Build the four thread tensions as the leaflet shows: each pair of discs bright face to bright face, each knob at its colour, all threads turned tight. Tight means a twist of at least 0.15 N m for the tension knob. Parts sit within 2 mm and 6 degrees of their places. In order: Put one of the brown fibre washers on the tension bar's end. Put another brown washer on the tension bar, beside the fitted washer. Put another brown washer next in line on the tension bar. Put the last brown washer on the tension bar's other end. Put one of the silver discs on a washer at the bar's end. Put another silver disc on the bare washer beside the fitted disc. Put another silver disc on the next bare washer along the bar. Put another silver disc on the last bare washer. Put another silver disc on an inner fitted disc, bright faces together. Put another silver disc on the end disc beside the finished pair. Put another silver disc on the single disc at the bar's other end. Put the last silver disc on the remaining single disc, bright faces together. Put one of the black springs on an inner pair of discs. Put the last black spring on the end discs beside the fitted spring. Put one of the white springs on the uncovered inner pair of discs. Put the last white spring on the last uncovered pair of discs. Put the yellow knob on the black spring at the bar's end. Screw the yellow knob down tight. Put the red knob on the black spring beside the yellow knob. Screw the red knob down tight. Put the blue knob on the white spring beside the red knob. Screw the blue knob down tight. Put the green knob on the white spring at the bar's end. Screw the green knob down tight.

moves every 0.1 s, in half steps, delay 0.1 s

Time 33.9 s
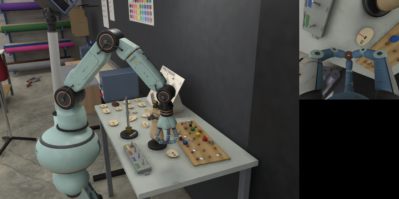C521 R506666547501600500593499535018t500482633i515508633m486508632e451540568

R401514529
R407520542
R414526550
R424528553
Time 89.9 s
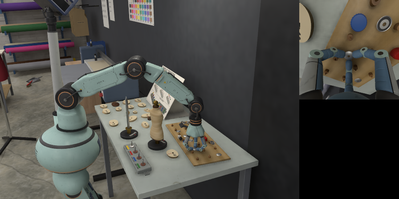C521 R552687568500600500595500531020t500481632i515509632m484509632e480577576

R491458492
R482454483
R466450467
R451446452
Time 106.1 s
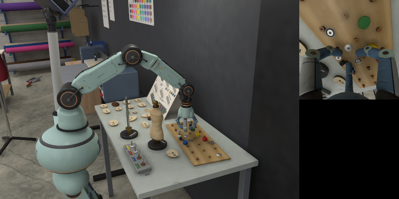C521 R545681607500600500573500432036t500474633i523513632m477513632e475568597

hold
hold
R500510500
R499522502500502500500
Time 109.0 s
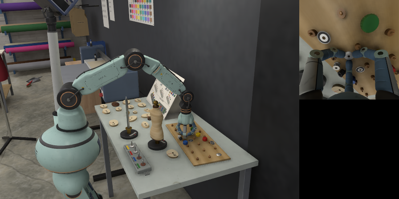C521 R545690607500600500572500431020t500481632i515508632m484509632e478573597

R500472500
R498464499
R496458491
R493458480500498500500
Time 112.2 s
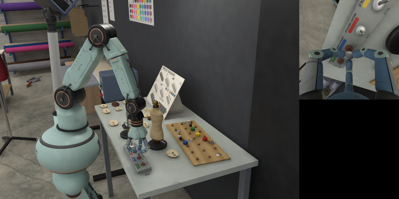C521 R480678548500600500593500536020t500481632i515508632m484509632e447538565

hold
R500502500
R500506500
R500506500
R500506500
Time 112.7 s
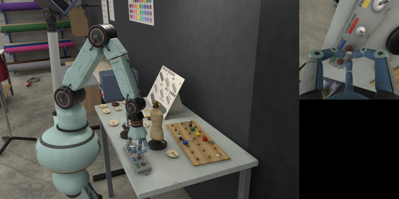C521 R480679548500600500593500536020t500481632i515508632m484509632e447538565

R500506500
R500506500
R500506500
R500506500
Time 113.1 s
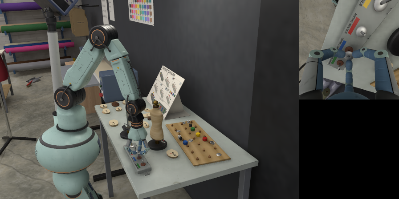C521 R480681548500600500593500536020t500481632i515508632m484509632e448539565

hold
hold
hold
R500504500
R501508498
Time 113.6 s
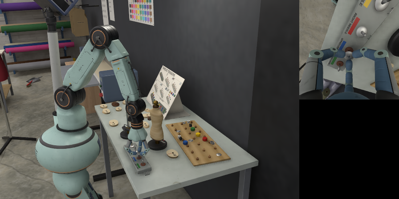C521 R480681548500600500593500536020t500481632i515508632m484509632e449540565

R503510499
R500510500
hold
R500504500
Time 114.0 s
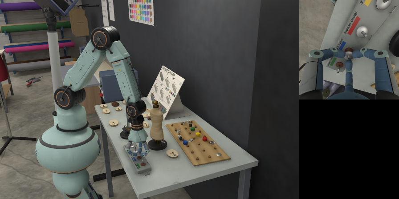C521 R480683548500600500593500536020t500481632i515508632m484509632e450541564

hold
hold
R500508500
R500514500
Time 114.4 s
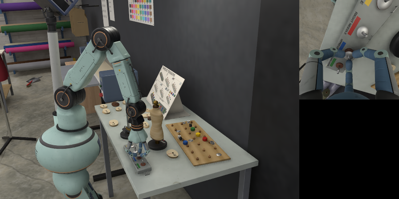C521 R480684548500600500593500536020t500481632i515508632m484509632e451542564

R500514500
R497512501
R498508499
R500504500
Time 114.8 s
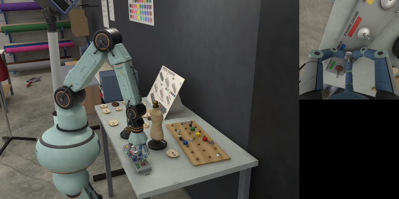C521 R480687548500600500593500536020t500481632i515508632m484509632e453543563

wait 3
Rt500502499i496498498m504498498
Rt500501500i499500500m501500500
Rt500498500i502501500m498501500
Rt500495500i504502500m496502500
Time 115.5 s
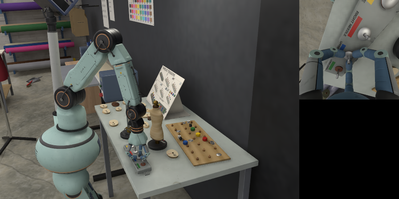C521 R480687548500600500593500536022t500480632i516509632m484509632e453543563

Rt500493500i507504500m493504500
hold
hold
hold
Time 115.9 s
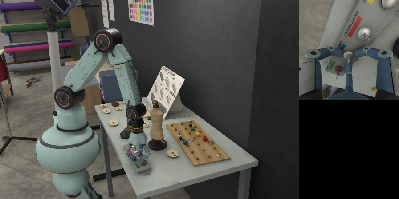C521 R480687548500600500593500536036t500474633i522512632m478513633e453543563

hold
hold
R500492500
R500478500
R500464500
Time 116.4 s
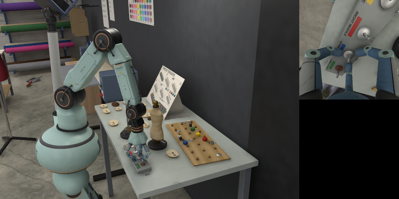C521 R480684548500600500593500536036t500474633i522512632m477513633e451542564

R503458499
R517456498
R535458499
R557458498500498500500
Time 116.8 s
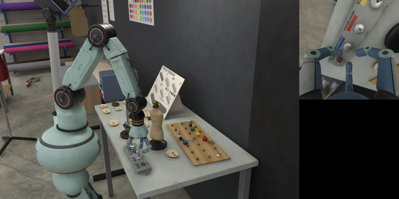C521 R485674548500600500593500536036t500474633i522512632m477513633e446537567

R581454495500494500500
R599452496500488500500
R608456497500478500500
R611462503500468500500
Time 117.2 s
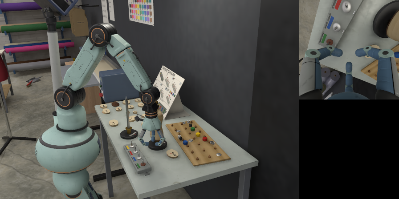C521 R506664548500600500588500547036t500474633i522512632m477513633e449539568

R606474512500460500500
R596484517500458500500
R581496516501466498500
R567504512501472498500
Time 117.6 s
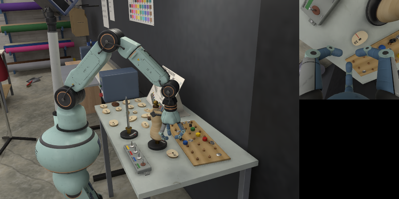C521 R526661552499600500572500570036t500474633i522512632m477513633e458546570

R551510508499474497500
R534514505499478497500
R517518503501482498500
R504518500500488500500
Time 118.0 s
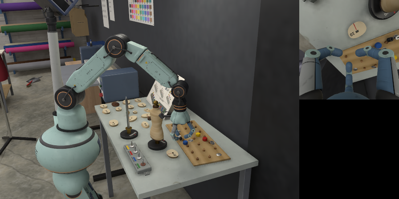C521 R532664553500600500560500580036t500474633i522512632m477513633e463552570

hold
R500502500
hold
hold
B504498500
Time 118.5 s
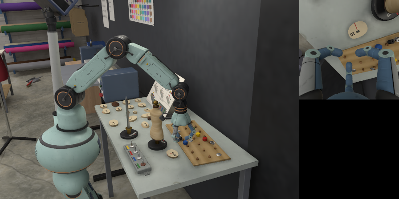C521 R532665553500600500559500581036t500474633i522512632m477513633e464552570

B515494500
B527489500
B532488500
B526490500
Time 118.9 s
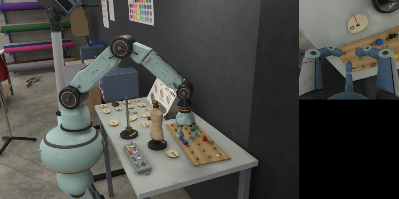C521 R542665552500600500559500581036t500474633i522512632m477513633e474552570

B512495500
hold
hold
hold
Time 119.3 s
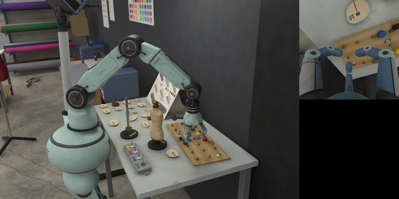C521 R545665552500600500559500580036t500474633i522512632m477513633e478552570

hold
hold
hold
R500498500
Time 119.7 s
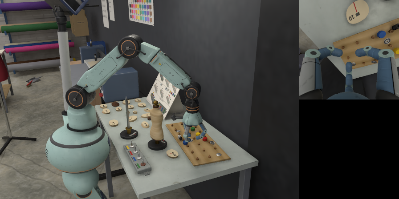C521 R545665552500600500559500580036t500474633i522512632m477513633e477552570

R513500501500496500500
R529502502500490500500
R545502502500486500500
R558502503500482500500
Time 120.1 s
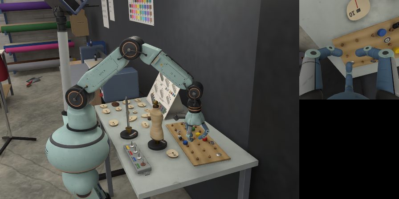C521 R553665553500600500553500585036t500474633i522512632m477513633e481556570

R567508503500478500500
R570512505501478498500
R568516506501478498500
R563520503500480500500
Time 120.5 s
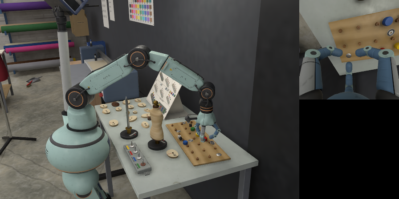C521 R566667554500600500539500592036t500474633i522512632m477513633e489569569

R556526502500482500500
R551530503501484498500
R544534504499486497500
R533534503499488497500
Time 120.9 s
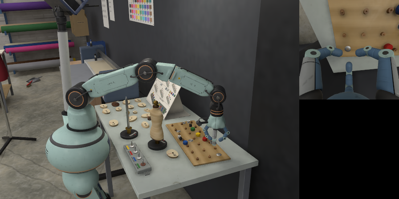C521 R577673555499600500528500596036t500474633i522512632m477513633e496585569

R522534501501492498500
R513532501
R506526501
R502516501
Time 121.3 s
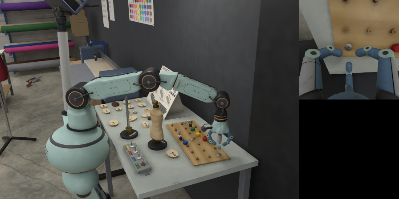C521 R580680555500600500524500597036t500474633i522512632m477513633e498594569

R500508500
R500506500
hold
R500500500500498500500
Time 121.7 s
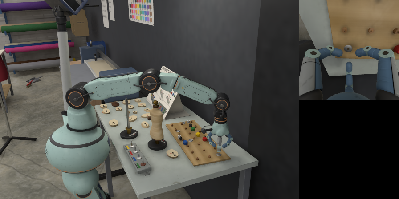C521 R580681555500600500524500597036t500474633i522512632m477513633e499594569

hold
hold
R501512498500498500500
R501524498500496500500
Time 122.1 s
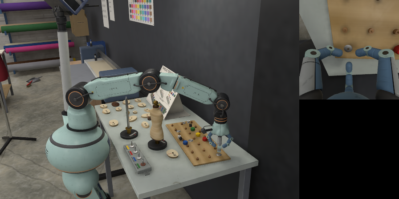C521 R580682555500600500523500597036t500474633i522512632m477513633e499595569

R501532498
R501532498500498500500
R498528499
R498522499
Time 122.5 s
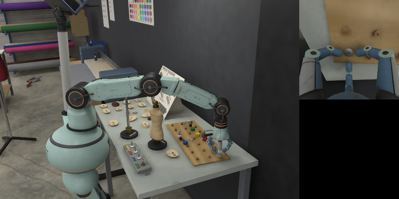C521 R580689555500600500521500598036t500474633i522512632m477513633e499599568

R500514500
R500508500
R500506500
hold
Ri500501501
hold
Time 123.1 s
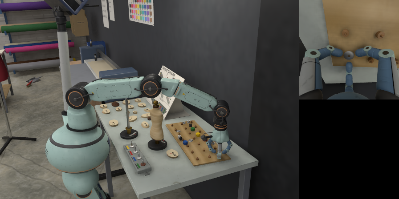C521 R581690555500600500521500598035t500474632i522513632m478513632e500600568

Rt500505501i496498501m504498501
hold
Rt500504500i496498500
Rt500503500i496498500m504498500
Rt500503500i496498500m504497500
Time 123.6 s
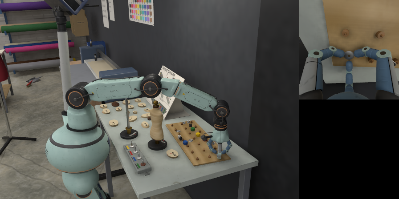C521 R581690555500600500521500598024t500480632i517510632m483510632e500600568

Ri496498500m504498500
Rt500503500i496498500m504498500
Rt500501501i499499501m501499501
R499506502t500500499i498499499m502499499
Rt500503497i495497496m505497496
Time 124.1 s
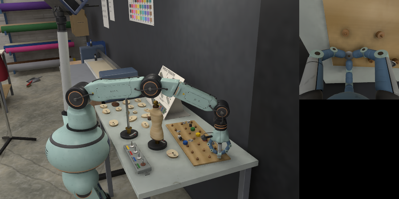C521 R581690555500600500521500598020t500481632i515509632m485509632e500600568

Rt500504497i493496495m507496495
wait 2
R500496500
R500486500
R500470500
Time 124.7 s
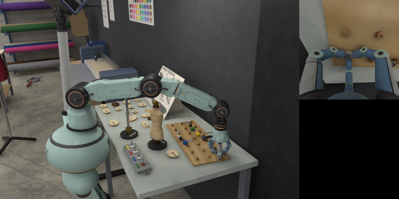C521 R581689555500600500521500598020t500481632i516508632m485508632e499600568

R498460499
R494458499500502500500
R488460498500504500500
R478464494500506500500
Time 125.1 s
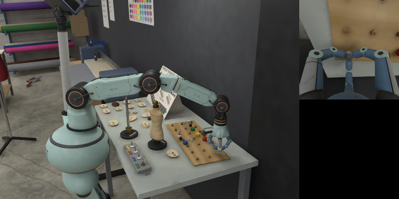C521 R580681555500600500522500598020t500481632i516508632m485508632e498591569

R469466494500510500500
R457466492499512502500
R447468488499514502500
R439470486500518500500
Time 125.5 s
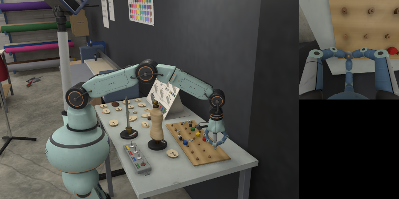C521 R572674553500600500530500596020t500481632i516508632m485508632e492576568

R433472485502522501500
R425476483501522503500
R421480481499522502500
R412482480499526502500
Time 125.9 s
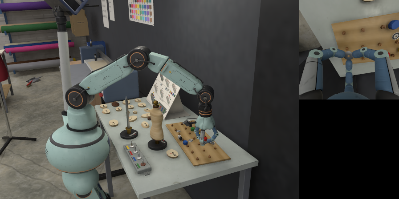C521 R557668549500600500544500590020t500481632i516508632m485508632e483560567

R410484481501528503500
R409488478501528503500
R404490478500528500500
R404494478500528500500
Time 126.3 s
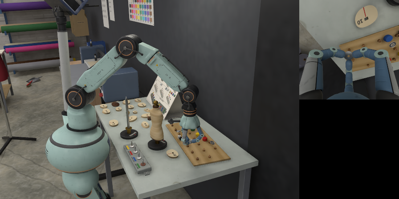C521 R534665544501600500564499577020t500481632i516508632m485508632e472547566

R402496479501528503500
R403500480501528503500
R406504479499528502500
R411508479499528502500
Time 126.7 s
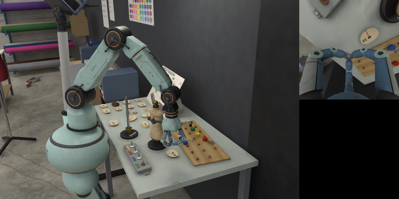C521 R513665539501600500579499561020t500481632i516508632m485508632e461539564

R412512480499526502500
R419516482501524503500
R426520484501522503500
R441524487499518502500
